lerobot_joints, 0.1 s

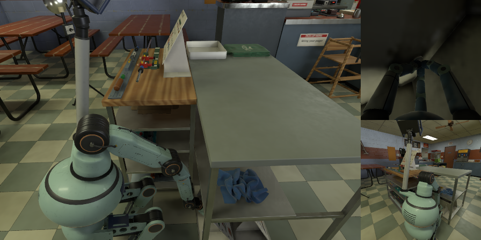R joints 2 109 47 10 -37 -2, 559 -50 112, 72 -13 -68, 67 -13 73, 0, tips 0 -6 145, 6 5 147, -8 4 146. Torso joints 8. Base. Camera 118 -684 1332, 25 79 -56, 95 -31 0
{"j1.pos": 1.9, "j2.pos": 109.1, "j3.pos": 46.9, "j4.pos": 9.9, "j5.pos": -37.3, "j6.pos": -1.5, "grip.pos": 0, "thumb_x.pos": 0.0, "thumb_y.pos": -6.5, "thumb_z.pos": 145.2, "index_x.pos": 5.7, "index_y.pos": 5.1, "index_z.pos": 146.8, "middle_x.pos": -7.5, "middle_y.pos": 4.1, "middle_z.pos": 146.5, "t1.pos": 8.1, "forward.pos": 0.0, "left.pos": 0.0, "turn_left.pos": 0.0}

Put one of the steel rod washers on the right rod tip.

{"j1.pos": 1.4, "j2.pos": 108.2, "j3.pos": 51.4, "j4.pos": 9.8, "j5.pos": -40.8, "j6.pos": -0.9, "grip.pos": 0, "thumb_x.pos": 0.0, "thumb_y.pos": -4.3, "thumb_z.pos": 144.0, "index_x.pos": 1.2, "index_y.pos": 2.3, "index_z.pos": 144.3, "middle_x.pos": -3.4, "middle_y.pos": 2.1, "middle_z.pos": 144.1, "t1.pos": 8.1, "forward.pos": 0.2, "left.pos": 0.0, "turn_left.pos": 0.0}
